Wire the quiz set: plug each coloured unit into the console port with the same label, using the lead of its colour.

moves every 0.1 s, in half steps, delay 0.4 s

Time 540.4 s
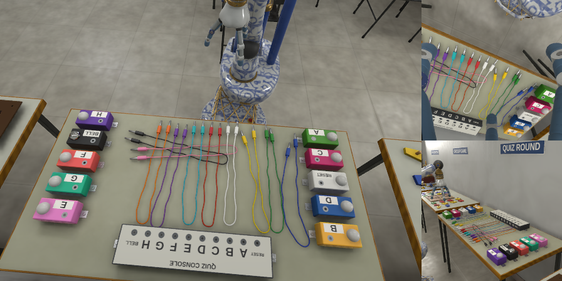C561 R519632416500600501598500482142t500418647i571541647m429541647e548610480

hold
R500496500
R500490500e500490500
R500480500e500478502
R500470500e500466502
R500460500e500460500
R500450500e500458496
R500446500e498458492
R500450500e498458494
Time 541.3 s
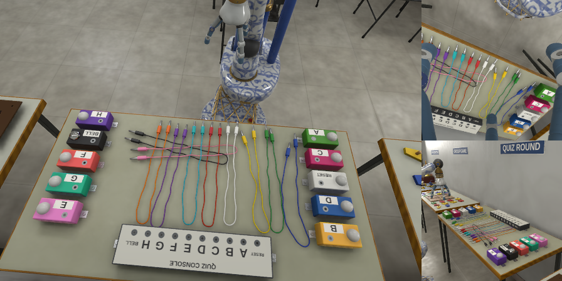C561 R519629416500600501598500482142t500418647i571541647m429541647e548608480

R498456500e500458498
R500458500e500458500
R500458500e500458500
R500460500e500458502
R500458500e500458500
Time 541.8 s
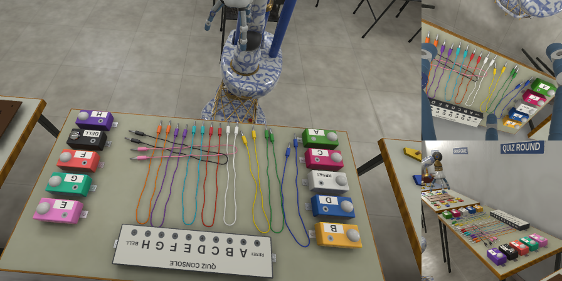C561 R519616416500600501598500482142t500418647i571541647m429541647e547597479

R500458500e500458500
R500460500e500458502
R500460500e500458500
R500460500e500458500
R500458500e500458500
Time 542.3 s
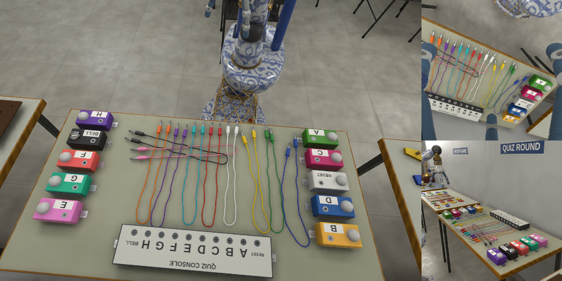C561 R519605416500600501598500482142t500418647i571541647m429541647e547586479

R500456500e500458500
R500458500e500458500
R500460500e500458500
R500458500e500458500
R500458500e500458500
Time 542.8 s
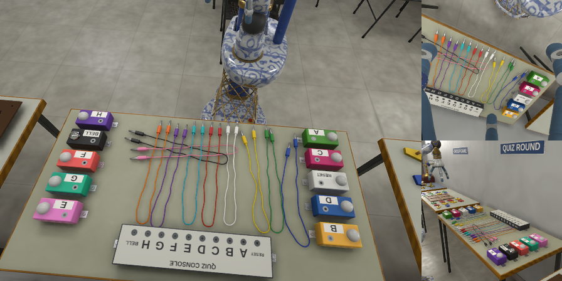C561 R519594416500600501598500482142t500418647i571541647m429541647e547575479

R500460500e500458500
R500460500e500458502
R500462500e500456504
R500468500e502456508
R498478500e502468506
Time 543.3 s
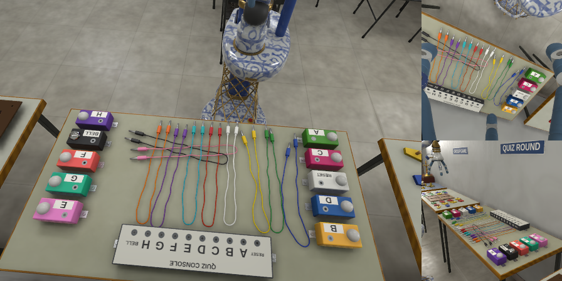C561 R519583416500600501598500482142t500418647i571541647m429541647e547564479

R500490500e502486502
R500496500
hold
hold
hold
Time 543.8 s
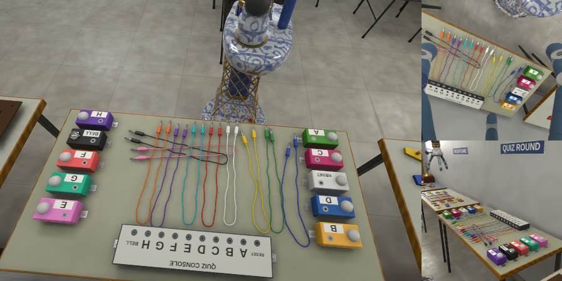C561 R519575416500600501598500482142t500418647i571541647m429541647e548553480

B503498501
B509493503
B517486505
B525479507
B532474509
B538469510
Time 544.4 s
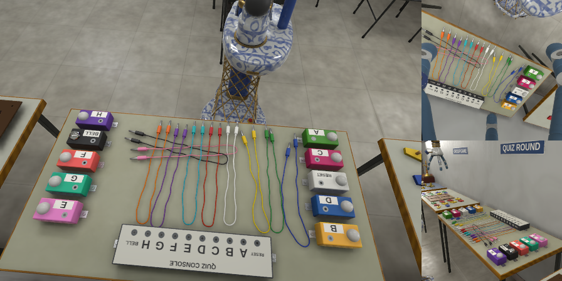C561 R519575416500600501598500483142t500418647i571541647m429541647e547553480

B541466511
B544464513
B545464513
B545464513
B542465512
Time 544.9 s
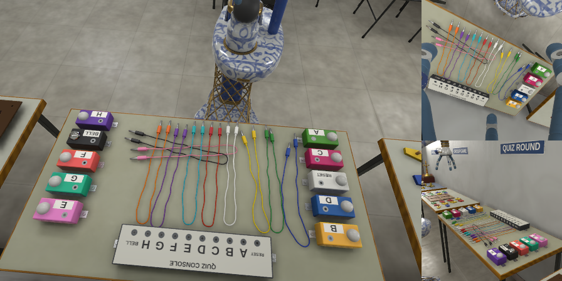C561 R506575401500600501599500485142t500418647i571541647m429541647e535553468

B538469511
B532474509
B525479507
B518485505
B510492503
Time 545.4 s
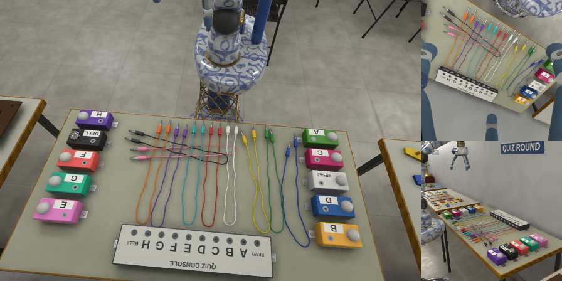C561 R488575379500600501600500490142t500418647i571541647m429541647e514553448

hold
hold
hold
hold
hold
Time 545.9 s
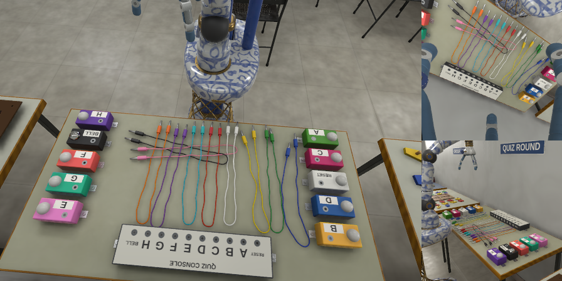C561 R481575369500600501600500492142t500418647i571541647m429541647e504553436

hold
hold
hold
R502500500500504500500t500505500i495497500m505497500
R506500500500510500500t500511500i491495500m509495500
R512500500500520500500t500512500i490494500m510494500
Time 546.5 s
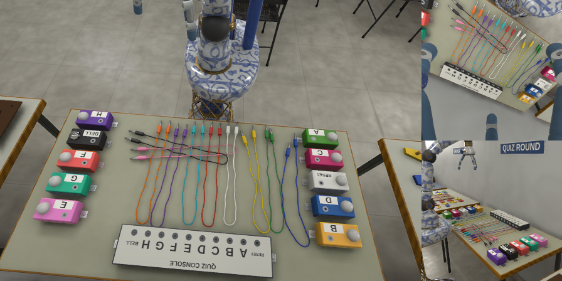C561 R481575370500600501600500492142t500418647i571541647m429541647e504553436

R518502502500530500500t500510499i491495499m509495499
R520512502502536502500t500507500i491495500m509495500
R520524500502538502500t500505500i490495500m510495500
R522536500500538500500t500505500i490494500m510494500
R522544500500538500500t500506500i490494500m510494500
R522552502500540502500t500507500i490494500m510494500
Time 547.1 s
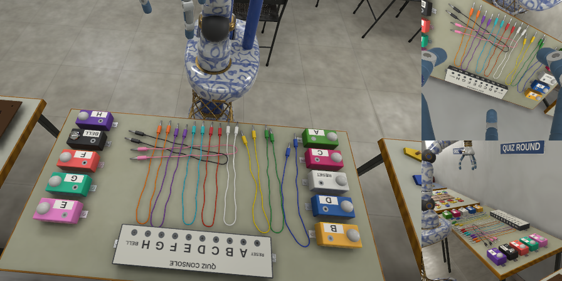C561 R484575370500600501598500478122t500431647i560534647m440534647e504553438

R522554500500540502500t500508500i490494500m510494500
R522554502500538500500t500509500i490494500m510494500
R520554502500538500500t500509500i490494500m510494500
R522554500500538502500t500509500i489494500m511494500
R522554500500538502500t500509500i489494500m511494500
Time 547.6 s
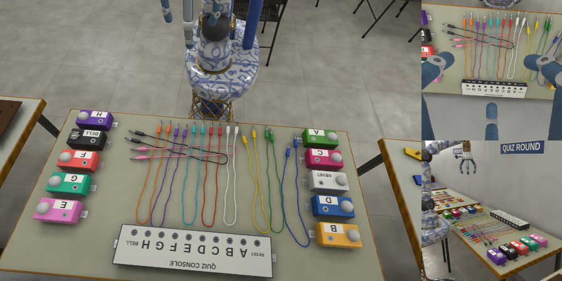C561 R489585370498600502584503446094t500440647i545526647m455526647e505552444

R520554500498540502500t500512500i489494500m511494500
R520552502498540502500t500512500i490494500m510494500
R520552502500538502500t500512500i495497500m505497500
R522554502500538500500t500513500i496497500m504497500
R520556500498538500500i499499500m501499500
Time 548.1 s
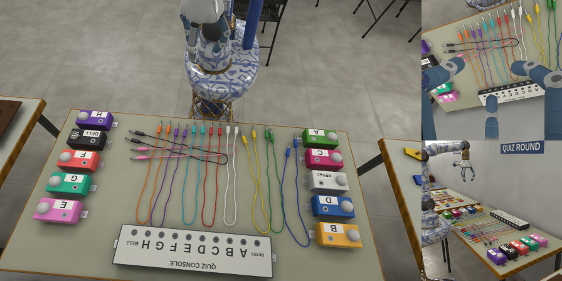C561 R495600371497600503560504420062t500454647i530518647m470518647e505552449

R520552502498538502500t500507497i488493495m512493495
R522554502500540502500t500502500i499499500m501500500
R520554502500540502500t500504499i495497498m505497498
R520554502498538502500t500511497i490494495m510494495
R520554502498538500500t500501501i503502501m497502501
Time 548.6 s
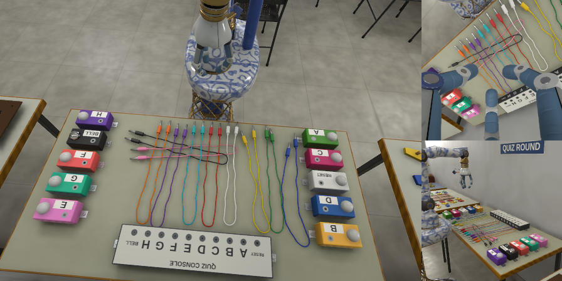C561 R500615371497600503528504404035t500473647i521512647m479512647e506552451

R520554502498538500500
R520554502498538500500
R520552504498538500500
R520552504498538498500
R520554502500540498500
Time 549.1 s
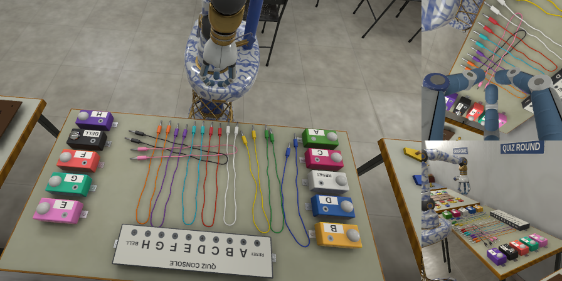C561 R506629372495600504492504400014t500482644i511506643m489506643e507552450

R520556502500540498500
R522554502498540500500
R522554504498538500500
R520554504500538500500
R520554502500538498500
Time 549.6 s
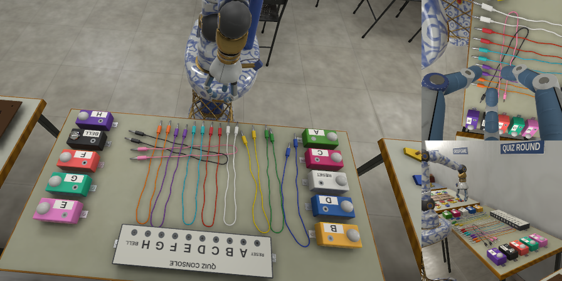C561 R511644373497600505458503409030t500477647i519511646m480511646e507552446

R520554502500538498500
R522554504500538500500
R522554504500540500500
R522554504500540500500
R520554504500538500500
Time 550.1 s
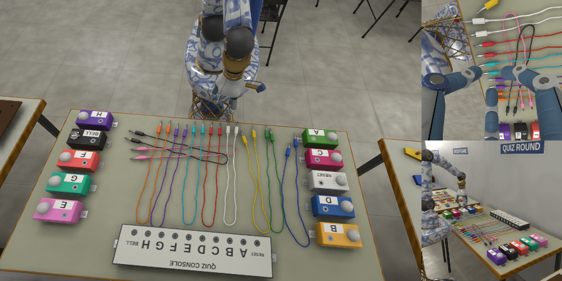C561 R517659374498600505429502430030t500477647i520511646m480511646e508552439

R520554504500538500500
R522554504500538500500
R522554504500538500500
R522554504500540500500
R522554504500540500500
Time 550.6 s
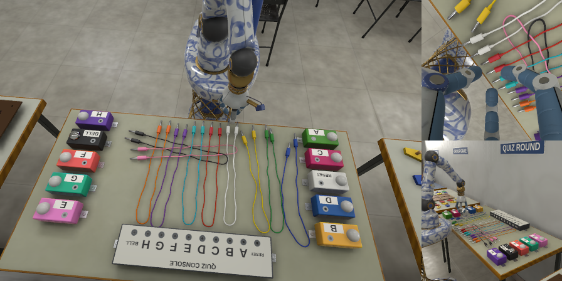C561 R523673375500600506409502460030t500477647i520511646m480512646e511554429

R522554504500538500500
R522554504500536502500
R518552504500532502500
R514546502500524500500
R508534502500514500500
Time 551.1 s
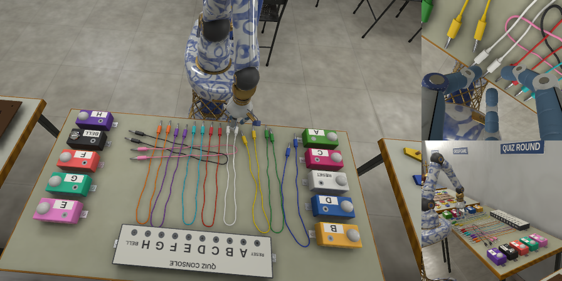C561 R528688376501600507400501495030t500477647i520511646m480512646e515559418

R504520500500506500500
R500510500
hold
hold
hold
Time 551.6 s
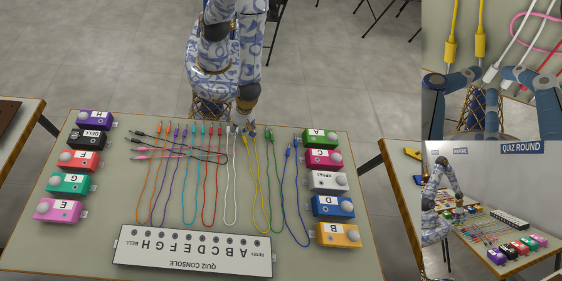C561 R533701377501600507402500520030t500477647i520511646m480512646e521565408

R496504506
R492508514
R486516520500498500500
R484524524
R488530518
R494528508
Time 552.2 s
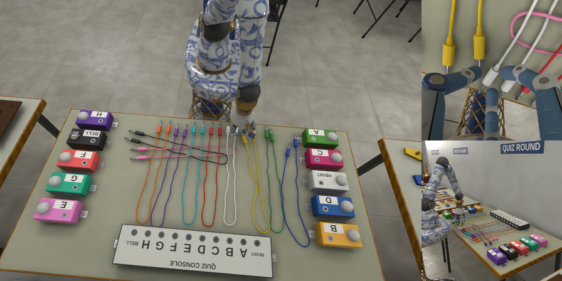C561 R532702377501600507402500520030t500477647i520511646m480512646e522566406

R498522502
R500514502
R502506504
R504502508
R508502510
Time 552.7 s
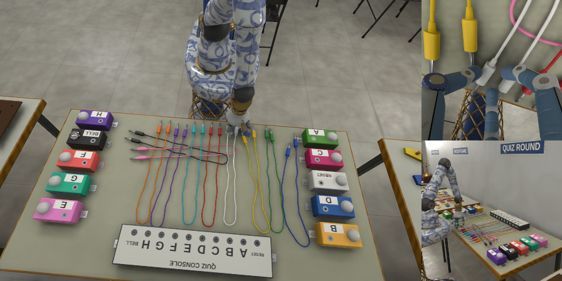C561 R529709382501600507402500519030t500477647i520511646m480512646e521568402

R508502510
R506502506
R502504504
hold
R498506502t500504499i498499500m502499500
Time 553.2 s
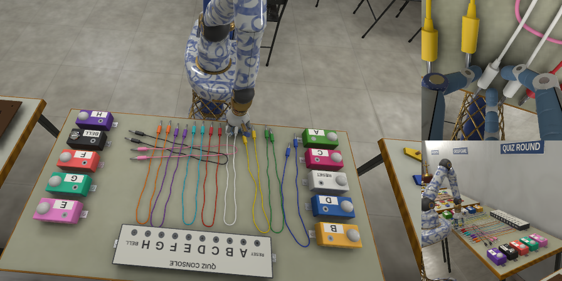C561 R530710383501600507402500519030t500477647i520511646m480512646e523569401

Rt500509499i493497500m507496500
R498506502t500512500i491495501m510494500
Rt500505500i491496501m506496500
R500508502t500502499i498499499m503498498
Rt500509494i490495493m511493492
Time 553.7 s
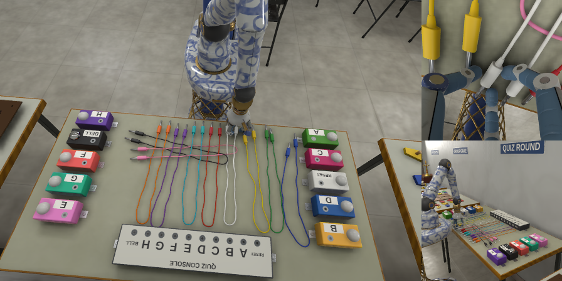C561 R531711384501600506402500520030t500477647i520511646m481511646e523569401

Rt500516491i483491489m519489487
Rt500517491i482489489m520488487
Rt500515492m518487488
Rm517486488
Rm516485489
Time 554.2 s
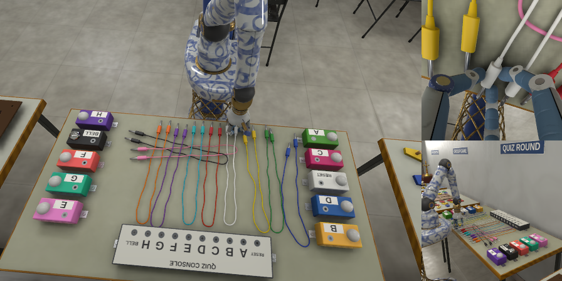C561 R531711383501600506402500520019t500483647i515509646m486509647e523569401

hold
hold
Rt500508497i492495496m508492495
R498502504t500501500i500500501m501500500
R498500502t500499500i501500500m499501500
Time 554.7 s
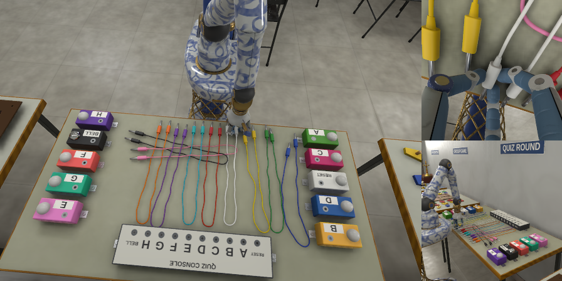C561 R531711384502600506402500520016t500484645i514507644m488510645e523570401

R500500502t500499500i501501500m499501500
R500500500t500498499i501501499m498501499
R500498500i502501500
R500494500t500498500
R500492500t500499500
R498494500i501501500m497501500
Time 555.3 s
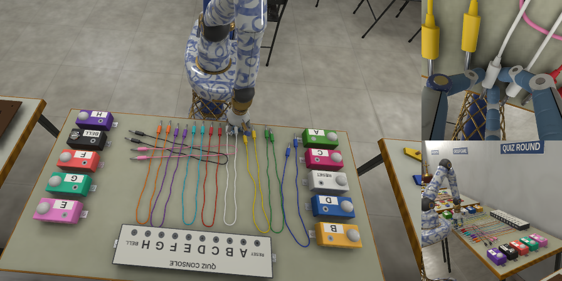C561 R531711384501600507402500520020t500482646i516508645m486511646e523569401

Rt500498501i502502501m496500501
hold
Rt500498501m497500501
R500500500500498500500i501501501
R500502498500494500500i501501501
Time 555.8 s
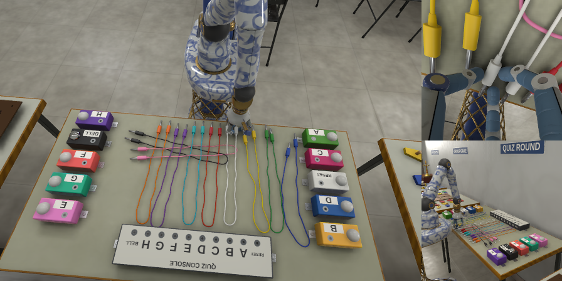C561 R531710384501600507402500519024t500480645i517509645m485512645e523569402

R500504496500490500500t500499500
R498506494500484500500
R498506494500480500500t500502500i498499500m501499500
R498504496500484500500t500508500i493496500m506496500
R500504498t500511500i492494500m509494500
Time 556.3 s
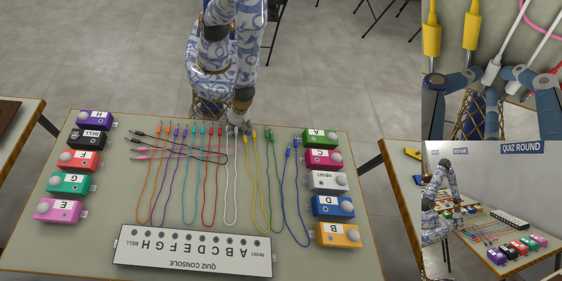C561 R530710384501600507402500518029t500478646i519511646m481512646e523569402

R500506500t500504500i499498500m503498500
Rt500505496i494495496m507496495
Rt500511493i486490491m515491490
Rt500515491i482488488m519488487
Rm516489489
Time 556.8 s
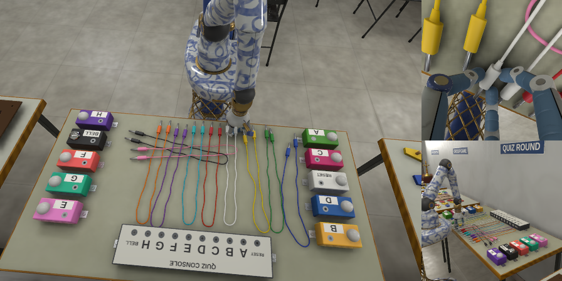C561 R530711382500600507400500505021t500482647i515510646m484510647e522570401

Rt500516492m515489490
Rt500515493i486489491m514489491
hold
R500500500
R500492502
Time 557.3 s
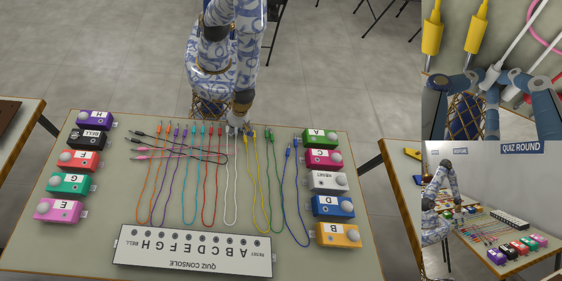C561 R530711382501600507400500505015t500483645i511509644m487508644e522570400

R500476502t500516492i486488491
R498450500
R500428492496498500500
R500414476490498498500
R503406458484496498500
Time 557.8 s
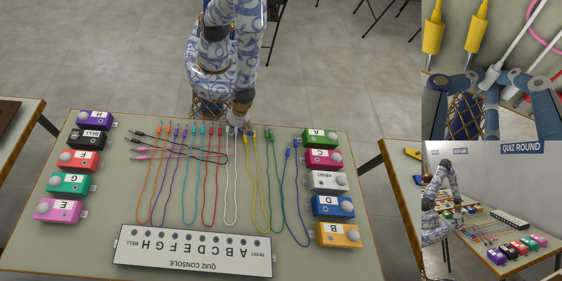C561 R530710383500600507400500505015t500483646i511508644m487508644e522570401

R503410442478496498500t500517492i487488491m513488492
R505416430474494496500
R505424420470494496500
R505432414466494494500
R505448410464494494500
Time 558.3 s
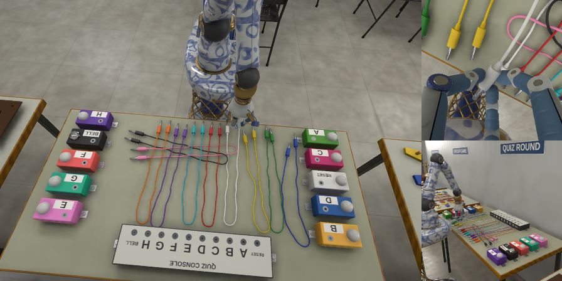C561 R530689376502600498400502503015t500483646i511508644m487508644e518559418

R505468406462494493500
R505486402460494493500t500517491i488487491m513488491
R505498404460496495500
R505502404460496495500
R507504404460496497500
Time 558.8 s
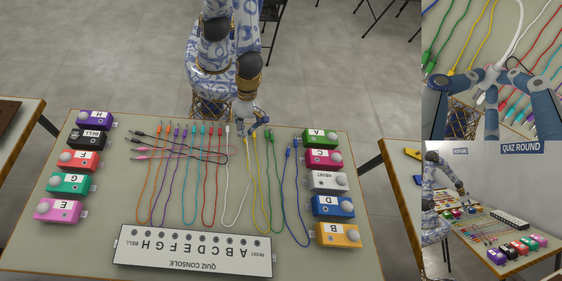C561 R532672353508595470400507496015t500482646i511508644m487508645e513555429

R505504402460498497500
R507506402460498497500
R507510398460498499500e521544426
R509516392460500499500
R513522390462500499500
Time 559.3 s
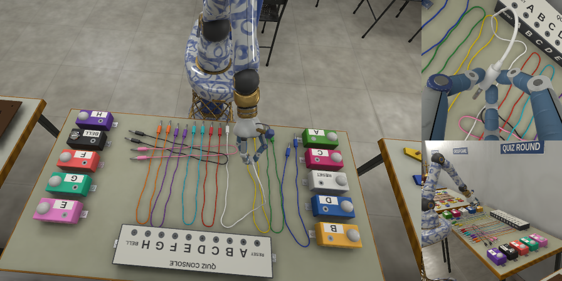C561 R534671326513579440401508489015t500482646i511508644m487507645e514559418

R509524392466500500500
R509526394464498500500i489486491m512487491
R511528398462496499500
R511530414462496499500e519594430
R509532434462496499500
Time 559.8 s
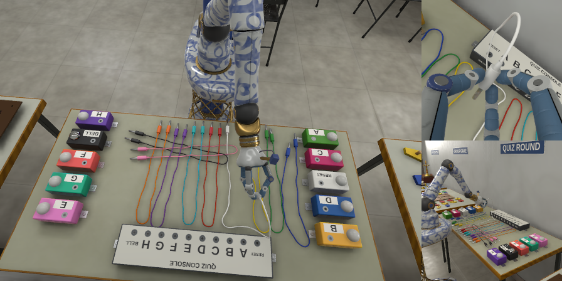C561 R536674298514554417401504486015t500482646i511508644m487507645e519571398

R509530452468496500500
R504528466476498498500
R502520480484498498500
R502512488
hold
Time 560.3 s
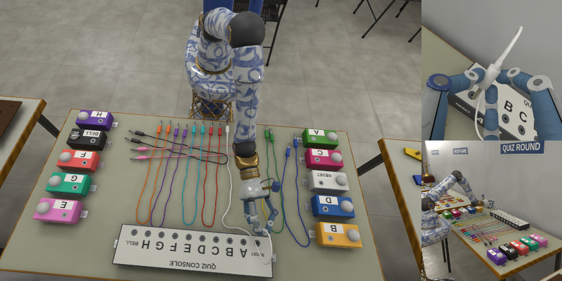C561 R539680274517526405402499482015t500482646i512507644m487507645e523593380

R500502500498500500500
Rt500518490i489487492m511487492
hold
R500500500
R498506498
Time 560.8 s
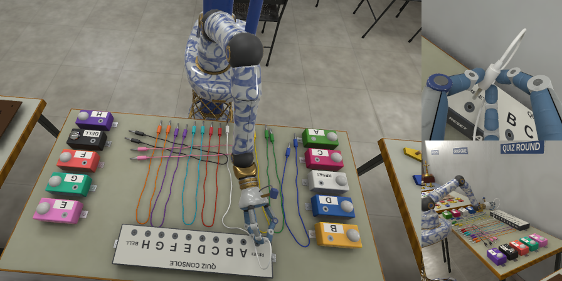C561 R540683270519517403402499481015t500482646i512507644m487507645e523603374

R496514498502500500500
R494524498
R494532498502500498500i490487492m511487492
R496530498
R498522498
